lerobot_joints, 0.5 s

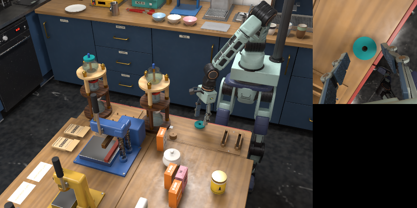R joints -12 39 -42 120 48 30 -18, 441 -189 59, 10 -10 -99, -71 -71 0, 74. Torso joints 421. Base. Camera 1776 89 1172, -74 -30 -60, -35 94 -3
{"j1.pos": -12.1, "j2.pos": 39.3, "j3.pos": -42.1, "j4.pos": 119.7, "j5.pos": 48.0, "j6.pos": 29.9, "j7.pos": -18.4, "grip.pos": 54, "t1.pos": 421.1, "forward.pos": 0.0, "left.pos": 0.0, "turn_left.pos": 0.0}

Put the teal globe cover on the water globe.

{"j1.pos": -10.2, "j2.pos": 40.5, "j3.pos": -39.8, "j4.pos": 119.4, "j5.pos": 49.6, "j6.pos": 28.5, "j7.pos": -20.0, "grip.pos": 54, "t1.pos": 421.0, "forward.pos": 0.1, "left.pos": 0.1, "turn_left.pos": 0.0}
